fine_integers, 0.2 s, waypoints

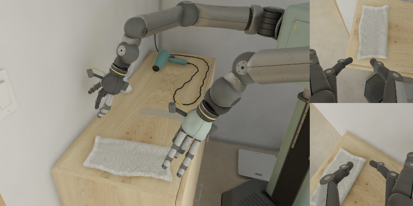R 798 -312 152, 51 -6 -86, -13 -99 -1, 39, tips 0 -29 145, 23 103 129, 0 28 147, -23 101 131. L 658 -18 146, 39 -33 -86, -64 -77 1, 42, tips 0 31 145, 23 -103 129, 0 -29 147, -23 -103 129. Camera 980 452 655, -40 -75 -53, -88 48 0
79804,-31242,15166,29942,-2060,8336,3948,0,-2928,14474,2303,10286,12890,0,2790,14662,-2303,10089,13077,65842,-1825,14561,26940,-9630,7309,4233,0,3090,14528,2303,-10263,12913,0,-2913,14651,-2303,-10263,12914

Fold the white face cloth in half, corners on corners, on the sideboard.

79828,-31235,15143,29943,-2060,8332,3985,0,-3022,14472,2303,10270,12857,0,2855,14655,-2303,10266,12910,64902,-1373,16108,27233,-9091,7350,4291,0,3128,14511,2303,-10270,12906,0,-2979,14657,-2303,-10271,12906
